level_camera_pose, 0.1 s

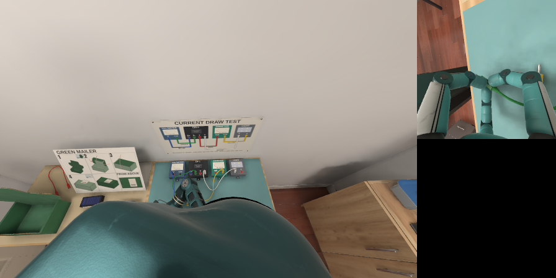R -208 854 72, -33 85 -42, 52 53 67, 8, tips 0 -8 133, 11 6 135, -14 8 136. Base. Head 31 54. Camera 887, 0 81 58, 100 0 0
R448713268467585458552553567008t500500500i500500500m500500500 B500500500 E500500

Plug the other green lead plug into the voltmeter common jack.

R448711268467585458552553567000t500502500i488495490m514493489
